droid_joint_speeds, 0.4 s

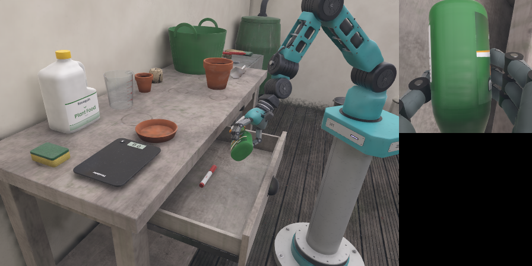R joints 6 45 117 -20 -24 8, 603 35 895, 68 24 -69, 73 -34 60, 45, tips 0 -34 121, 19 26 123, 0 26 123, -19 25 123. Camera 1063 767 1361, -34 -82 -46, -93 36 3

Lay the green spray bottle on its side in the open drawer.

[0.02, 0.06, -0.02, -0.06, -0.02, -0.02, 0.72, 0.000, 0.000, 0.000, 0.000, 0.000, 0.000, 0.000, 0.000, 0.000, 0.000, 0.000, 0.000]
